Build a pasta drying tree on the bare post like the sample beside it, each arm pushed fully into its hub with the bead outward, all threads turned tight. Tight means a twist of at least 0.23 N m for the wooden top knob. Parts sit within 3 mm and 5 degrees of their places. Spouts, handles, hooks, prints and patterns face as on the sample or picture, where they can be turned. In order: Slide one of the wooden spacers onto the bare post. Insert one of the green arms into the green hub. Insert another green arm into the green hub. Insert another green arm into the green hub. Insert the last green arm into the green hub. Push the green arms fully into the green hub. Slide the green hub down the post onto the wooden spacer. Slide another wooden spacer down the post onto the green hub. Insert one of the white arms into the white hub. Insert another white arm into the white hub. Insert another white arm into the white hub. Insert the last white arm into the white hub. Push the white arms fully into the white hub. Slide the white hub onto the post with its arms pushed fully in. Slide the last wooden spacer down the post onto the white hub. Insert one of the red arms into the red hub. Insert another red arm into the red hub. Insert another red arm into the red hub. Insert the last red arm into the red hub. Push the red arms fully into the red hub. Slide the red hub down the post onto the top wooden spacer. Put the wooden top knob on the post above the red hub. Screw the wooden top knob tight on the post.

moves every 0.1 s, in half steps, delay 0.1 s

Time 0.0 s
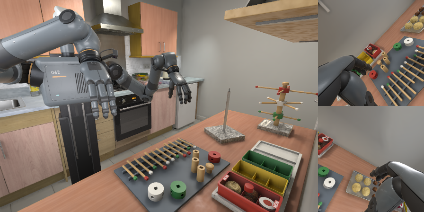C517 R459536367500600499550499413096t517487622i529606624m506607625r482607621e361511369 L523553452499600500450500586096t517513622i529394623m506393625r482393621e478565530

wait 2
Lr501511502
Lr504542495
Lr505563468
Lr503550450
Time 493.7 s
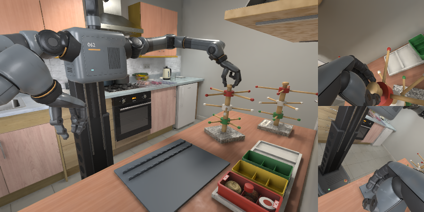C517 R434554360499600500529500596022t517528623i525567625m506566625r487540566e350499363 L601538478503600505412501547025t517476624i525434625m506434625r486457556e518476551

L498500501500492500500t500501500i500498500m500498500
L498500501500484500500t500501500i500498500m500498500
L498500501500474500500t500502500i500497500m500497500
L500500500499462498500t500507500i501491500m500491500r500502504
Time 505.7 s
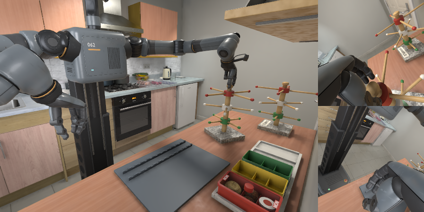C517 R434554360499600500528500596022t517528623i525567625m506566625r487540566e350499363 L601538478504600505452506413042t517483624i526424625m506423625r487460566e532488523

hold
hold
Lt500497500i500502500m500503500
L499500502t500495500i500505500m500505500
L499500502500502500500t500495500m500505500
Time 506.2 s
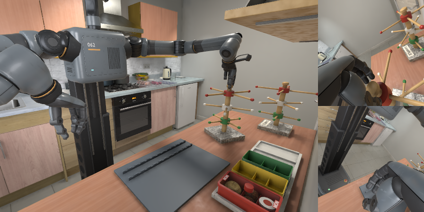C517 R434554360499600500528500596022t517528623i525567625m506566625r487540566e350499363 L601538478504600506455507411040t517481624i526425625m506425625r487460566e532488523

Lt500495500i500504500m500505500
Lt500495500i500504500m500505500
Lt500496500i500504500m500505500
Lt500500499i500504500m500505500
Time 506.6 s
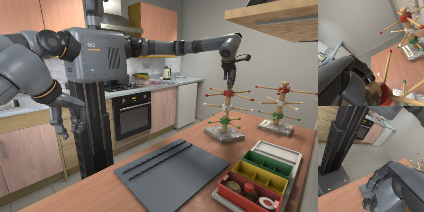C517 R434554360499600500528500596022t517528623i525567625m506566625r487540566e350499363 L601538478504600505454507411028t517476624i526431625m506431625r487460566e532488523

Lt500498499i500501500m500501499
L500500500t501483496i499507498m500507497r500500499
Lt503468490i499514496m500514494r500500497
Lt505460483i498519494m500519492
Lr500500497
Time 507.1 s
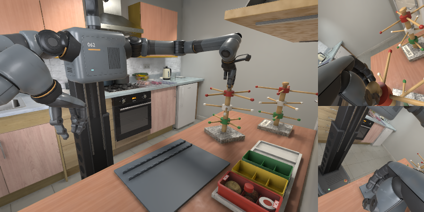C517 R434554360499600500528500596022t517528623i525567625m506566625r487540566e350499363 L601538478504600506454507411024t517473623i525433624m506433624r487459564e532488523

L501498502500502500500t505461482i498520493m500520491r500500497
L501498502500512500500r500500497
L501500502501524502500r500500497
L501500502501546502500
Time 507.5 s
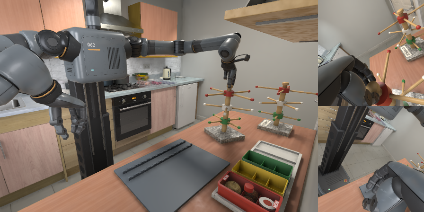C517 R434554360499600500529500596022t517528623i525567625m506566625r487540566e350499363 L601538478504600505449507414023t517472623i525433624m506433624r487459561e532487524

L501500502503564503500r500499497
L499500502503572503500
L499500502503574503500
L498500501503576503500r500499499
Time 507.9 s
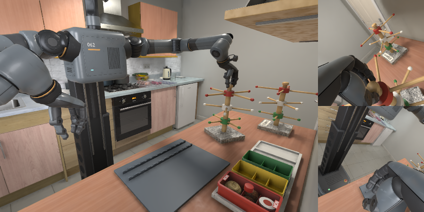C517 R434554360499600500529500596022t517528623i525567625m506566625r487540566e350499363 L601538478504600505416506446023t517472623i525433624m506433624r487459558e529484535

L498500501501576504500
L498500501501574504500
L498500501503568503500
L498500499503562503500
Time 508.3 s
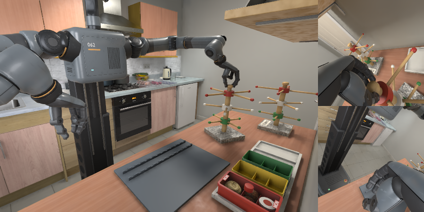C517 R434554360499600500528500596022t517528623i525567625m506566625r487540566e350499363 L601538478504600505400504498023t517472623i525432624m506433624r486458557e522478546

L498500499501556504500
L498500499501550504500
L498500499501542504500
L499500498501530502500
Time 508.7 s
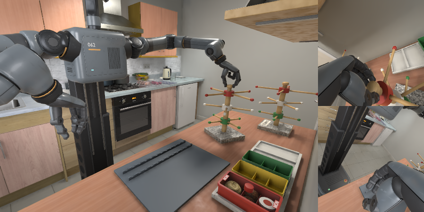C517 R434554360499600500528500596022t517528623i525567625m506566625r487540566e350499363 L601538478504600505409501540023t517472623i525433624m506433624r486458557e518476551

L499500498502520501500
L499500498502510501500
hold
hold
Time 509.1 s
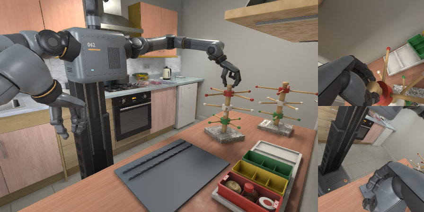C517 R434554360499600500528500596022t517528623i525567625m506566625r487540566e350499363 L601538478504600505413501549023t517473623i525433624m506433624r486458557e518476551

L499500498500500500500t504470489i499515496m500515494
L499500498500498500500t501489497i500505499m500505498
L499500498500496500500t500501500i500499500m500499500
L499500496502492501500t500501500i500499500m500499500
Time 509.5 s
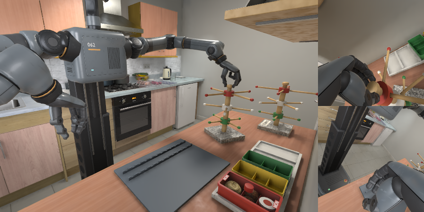C517 R434554360499600500528500596022t517528623i525567625m506566625r487540566e350499363 L601538478504600505412502547026t516475624i525432624m506432625r486458557e518476551

L498500499500482500500t500501500i500498500m500498500
L498500499500472500500t500501500i500498500m500498500
L500500500499462498500t501506500i501494500m500495500r500501501
L500500500499452498500t501508499i501491500m500491499r500501505
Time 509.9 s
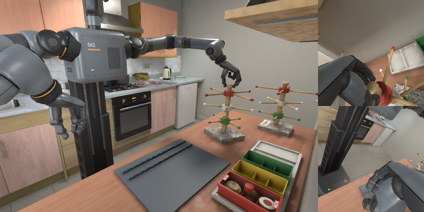C517 R434554360499600500529500596022t517528623i525567625m506566625r487540566e350499363 L600538478504600505406502533030t516476624i526430624m506429625r487458557e518476551

L500500500499444496500t500506500i501494500m500493500r500502506
L502498499499438496500i500498500m500498500r500501506
L502498499497428497500i500501500r500501505
L502500501497420497500m500502500
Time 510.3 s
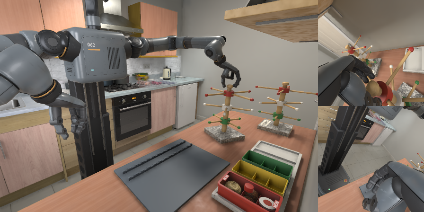C517 R434554360499600500529500596022t517528623i525567625m506566625r487540566e350499363 L601538478504600505401504491044t517483624i526423624m506422625r487460564e522478547

L502500501497412497500r500500502
L502500499499408496500
L502502499499414496500
L502502499499428496500
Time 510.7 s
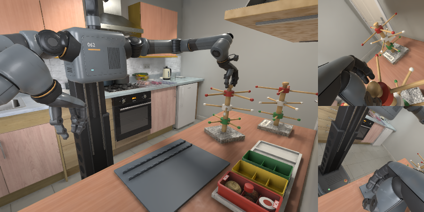C517 R434554360499600500528500596022t517528623i525567625m506566625r487540566e350499363 L601538478504600505427506432043t517483624i526424624m506424624r487460566e529484534

L500500500499448498500
L498500501500468500500
L499500502500486500500
hold
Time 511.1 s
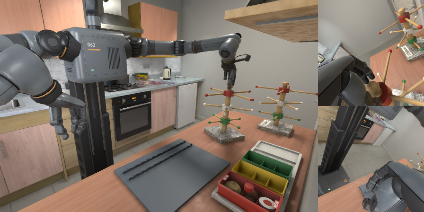C517 R434554360499600500529500596022t517528623i525567625m506566625r487540566e350499363 L601538478504600505454506411043t517483624i526424624m506424624r487460566e532488523

hold
hold
Lt500497500i500502500m500503500
L499500498t500495500i500504500m500505500
L499500498500502500500t500495500i500504500m500505500
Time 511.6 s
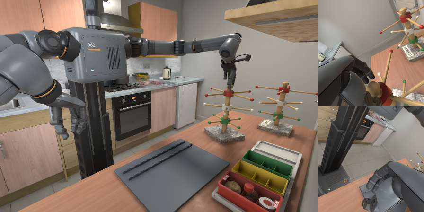C517 R434554360499600500528500596022t517528623i525567625m506566625r487540566e350499363 L601538478504600505454507411040t517482624i526425624m506425624r487460566e532488523

Lt500495500i500504500m500505500
Lt500496500i500504500m500505500
Lt500496500i500504500m500505500
Lt500495500i500504500m500501500
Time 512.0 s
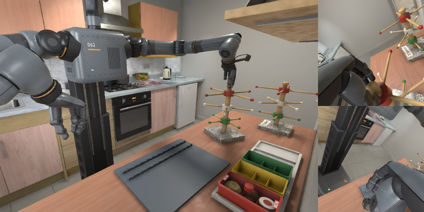C517 R434554360499600500528500596022t517528623i525567625m506566625r487540566e350499363 L601538478504600505453507412030t517477624i526429624m506431625r487460566e532488523

Lt500500499i500504500m500499500
Lt501493498i500502499m500504498
Lt502477493i499510497m500512496r500500498
Lt503470490i499513496m500515494r500500497
hold
L500498500500502500500i499513496r500500497
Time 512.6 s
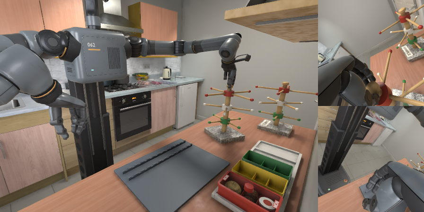C517 R434554360499600500528500596022t517528623i525567625m506566625r487540566e350499363 L601538478504600505453507412024t517473623i525433624m506433624r487460564e532488523

L500498500500512500500t503471490m500515495r500500497
L500500500501524502500t503471489i499514496m500515494r500500497
L500500500501544502500t504467487i499516495m500517493r500500497
L500500500502560501500t505464484i499518494m500519492
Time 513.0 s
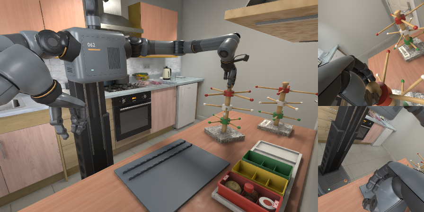C517 R434554360499600500528500596022t517528623i525567625m506566625r487540566e350499363 L601538478504600505446506416024t517473623i525433624m506432624r487460561e532487526

L500500500502552501500t505462483m500520491r500499497
L500500500501536502500
L500500500501528502500i498519494
L500500500501526502500r500499499
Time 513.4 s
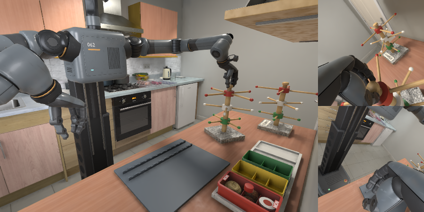C517 R434554360499600500528500596022t517528623i525567625m506566625r487540566e350499363 L601538478504600505420506441023t517472623i525432624m506433624r487459558e529484535

L500500500501526502500
L500500500502526501500
L500500500500498500500
hold
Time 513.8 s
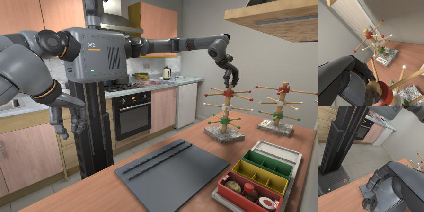C517 R434554360499600500528500596022t517528623i525567625m506566625r487540566e350499363 L601538478504600505410506457023t518472623i525432624m506433624r487458557e527483538

hold
hold
hold
hold
L500504500
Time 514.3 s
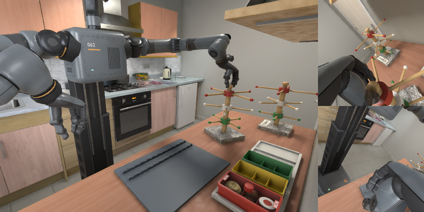C517 R434554360499600500528500596022t517528623i525567625m506566625r487540566e350499363 L601538478504600505412506452023t517472623i525433624m506433624r487458557e527483538

L500510500
L500514500500502500500
L500520500
L500518500501506502500
L500516500501512504500
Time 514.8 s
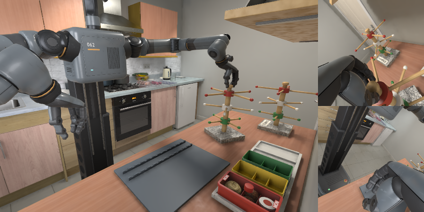C517 R433554360500600500528500596022t517528623i525567625m506566625r487540566e350499363 L601539478505600504412507453023t517472623i525432624m506432624r487458557e527483539

L501512502503522503500
L501510502503532503500
L500508500503538503500
L500506500501540504500
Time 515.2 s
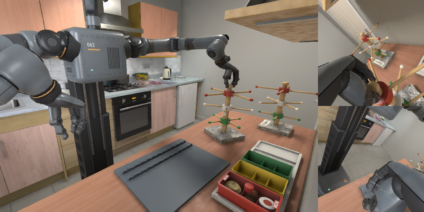C517 R434554360500600500528500596022t517528623i525567625m506566625r487540566e350499363 L601539478504600505406506466023t518472623i525432624m506433624r487458557e525481541

L500506500501540504500
L500506500502538501500
L499506498502532501500
L499504498501522502500
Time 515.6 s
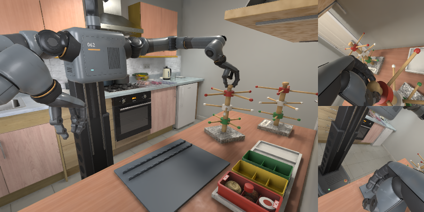C517 R434554360499600500528500596022t517528623i525567625m506566625r487540566e350499363 L601538478504600505400505493023t519472623i525432624m506433624r487458557e522479546

L499504498501516502500t501463483m500519492r500499500
L499504498501516502500
L499504498501516502500
L499504498501514502500
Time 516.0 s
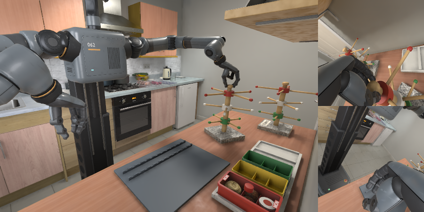C517 R434554360499600500528500596022t517528623i525567625m506566625r487540566e350499363 L601538478504600505400504506023t520472623i525432624m506434624r486457557e521477548

L499504498501514502500
L499504498501516502500t499463483m500518492
L499504498500516500500
L499504498502514499500
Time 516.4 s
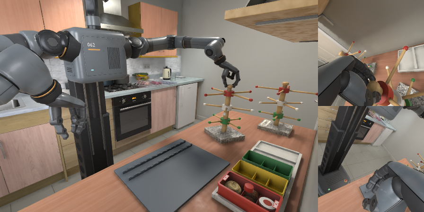C517 R434554360499600500528500596022t517528623i525567625m506566625r487540566e350499363 L601538478504600505401503515023t520472623i525432624m506434624r486457557e520477549

L499504498502514501500
L499504498501516502500
L499504498501524502500
L499504498503532503500
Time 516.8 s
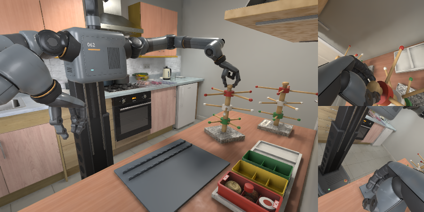C517 R434554360499600500528500596022t517528623i525567625m506566625r487540566e350499363 L601539478504600505403503525023t519472623i525432624m506433624r486457557e519476550

L499502498503528503500
L499502498501516502500
L499502498500510500500
L499502498500508500500
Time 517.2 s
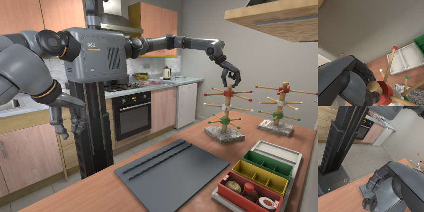C517 R434554360499600500528500596022t517528623i525567625m506566625r487540566e350499363 L601539478504600505409502541023t519472623i525432624m506433624r486457557e518476551

L499502498501508502500t499463483
L500502500501508502500
hold
hold
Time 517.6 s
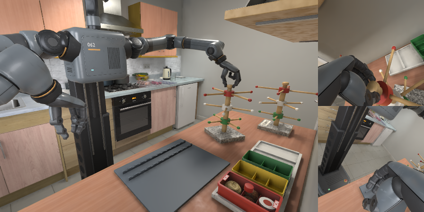C517 R434554360499600500528500596022t517528623i525567625m506566625r487540566e350499363 L601539478504600504411502545023t519472623i525432624m506433624r486457557e518476551

hold
Lt499468487i499516495m500516493
L500502500502500501500t499486496i500507498m500507497
L500500500502498501500t500501500i500499500m500500501
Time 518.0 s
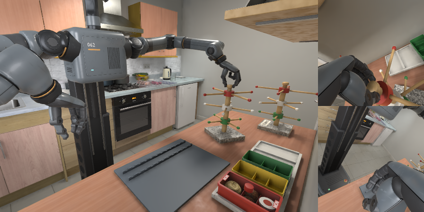C517 R434554360499600500529500596022t517528623i525567625m506566625r487540566e350499363 L601539478504600504411502545023t518473623i525432624m506433624r486457557e518476551

L500502500500494500500t500501500i500499500m500499500
L498502499500482500500t500501500i500498500m500498500
L498502501500470500500t500501499i500498500m500498499
L500502500500460500500t500504500i500496500m500496500
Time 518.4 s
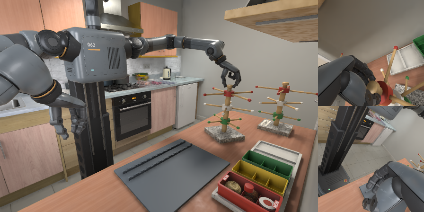C517 R434554360499600500529500596022t517528623i525567625m506566625r487540566e350499363 L601539478504600505408502538028t519475623i526430624m506431625r486457557e518476551

L502500499498450499500t499508500i501491500m500492500r500501504
L502498499497440497500m500493500r500503506
L502498499499432496500t499504500i500497500m500497500r500502507
L501498498499422496500i500502500r500501505
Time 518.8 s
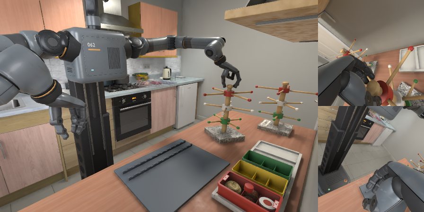C517 R434554360499600500528500596022t517528623i525567625m506566625r487540566e350499363 L601539478503600504400504496044t518482623i526421624m506423625r487459561e522479546

L502498499499416496500m500501500r500500504
L502500499497418497500
L502500499497428497500
L500500500499448498500
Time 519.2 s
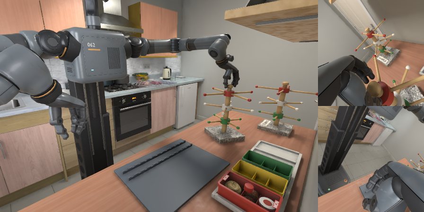C517 R434554360499600500528500596022t517528623i525567625m506566625r487540566e350499363 L601539478504600504416505446043t517483623i526424624m506423625r487460566e528484537

L500500500501468498500
L498500501500484500500
hold
L500500500500500500500
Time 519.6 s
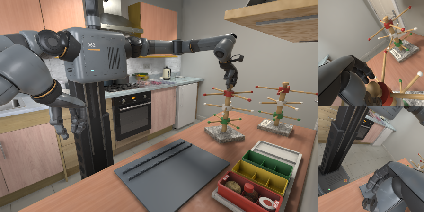C517 R434554360499600500528500596022t517528623i525567625m506566625r487540566e350499363 L601539478504600505434506425043t517483623i526424624m506423625r487460566e530486530

hold
Lt499498500i500502500m500503500
L499500498t499496500i500504500m500505500
L499498498i500504500m500505500
L499498498t500496500i500504500m500505500
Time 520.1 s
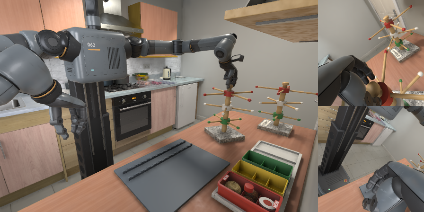C517 R434554360499600500528500596022t517528623i525567625m506566625r487540566e350499363 L601539478504600505434506425037t517481623i526427624m506427625r487460566e531486530

Lt500497500i500504500m500505500
Lt500497500i500504500m500505500
Lt500496500i500504500m500505500
Li500504500m500500499
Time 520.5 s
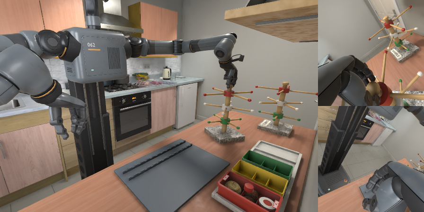C517 R434554360499600500528500596022t517528623i525567625m506566625r487540566e350499363 L601538478504600505434506425029t517477623i526431624m506432625r487460566e531486530

Lt500501500i500504500
Lt501493498i500503499m500506498
Lt502478494i499509497m500513496r500500498
Lt503471491i499513496m500516495r500500497
hold
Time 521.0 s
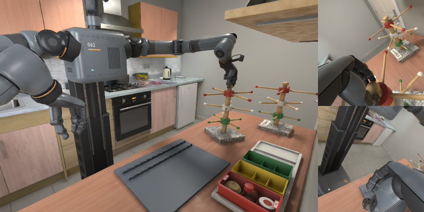C517 R434554360499600500528500596022t517528623i525567625m506566625r487540566e350499363 L601538478504600505434506425024t517475623i525434624m506434624r487460565e531486530

Lt503472490i499513496m500515494r500500497
Lt503471490i499514496m500516494r500500497
Lm500516493
Lt503470489i499515495m500517493r500500497
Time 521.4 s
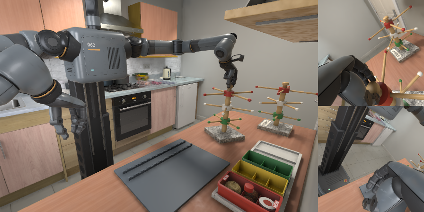C517 R434554360499600500528500596022t517528623i525567625m506566625r487540566e350499363 L601538478504600505434506425024t517474623i525434624m506434625r487460561e531486530

Lt503469489
Lt503468488i499516495r500499497
L500506500500502500500m500518493
L500510500t504467487r500499498
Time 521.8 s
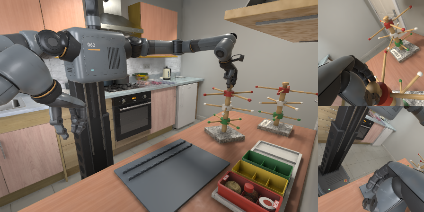C517 R434554360499600500528500596022t517528623i525567625m506566625r487540566e350499363 L601538478504600505434506425024t517474623i525434624m506434625r487459558e531486530

L500516500t504465486i499518494m500519492r500499499
L500520500t504463484i498519493m500521491r500499499
L500518500501508502500
L500514500501516504500
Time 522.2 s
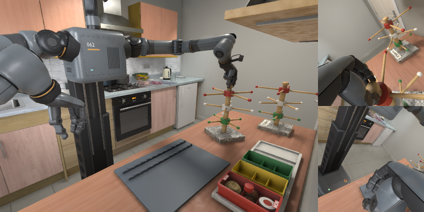C517 R433554360500600500528500596022t517528623i525567625m506566625r487540566e350499363 L601539478505600504433507426023t517473623i525434624m506434625r486458557e531487530

L502510499503528503500
L502508499503536503500
L502508499501542502500
L502506499501542502500
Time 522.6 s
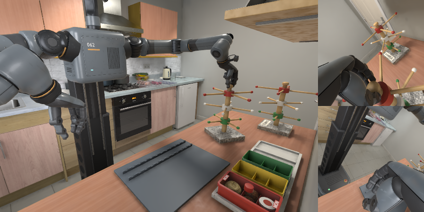C517 R434554360500600500528500596022t517528623i525567625m506566625r487540566e350499363 L601538478504600505417506444023t521474623i525433624m506435624r486458557e528484536

L501506498501532502500
L501506498501522502500t497463484i498521493m500518492
L501506496502518501500
L501506496502516501500
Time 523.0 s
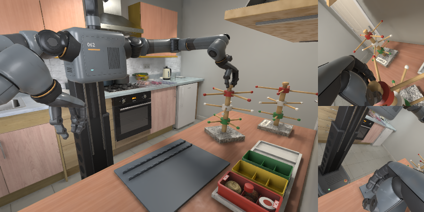C517 R434554360499600500528500596022t517528623i525567625m506566625r487540566e350499363 L601538478504600505410506458023t523474623i525433624m506436625r486458557e526483539

L501504498501516502500
L501504498500518500500t495463484
L501504496500518500500
L501504496501518502500
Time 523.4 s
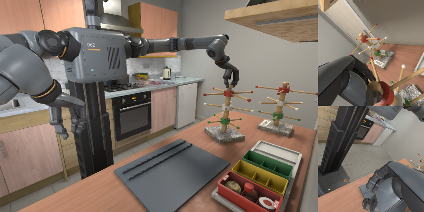C517 R434554360499600500528500596022t517528623i525567625m506566625r487540566e350499363 L601538478504600505406506467023t522473623i525433625m506436625r486458557e525482541

L499504498501516502500t494463484
L502502499500494500500
hold
hold
